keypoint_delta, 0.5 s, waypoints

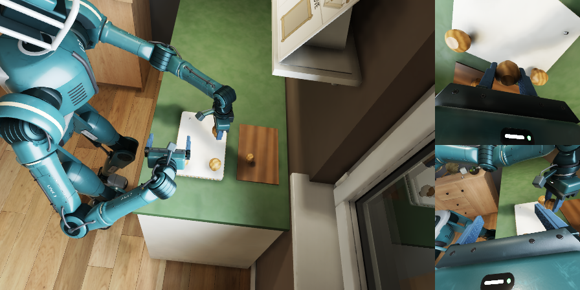R -56 928 578, 2 32 95, 100 -2 -2, 110. L 118 1058 705, 0 100 -1, -14 1 99, 44. Base. Camera 1165, 9 85 52, 99 -11 0

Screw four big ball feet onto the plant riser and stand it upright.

L439503557489503473538497515 B500500500
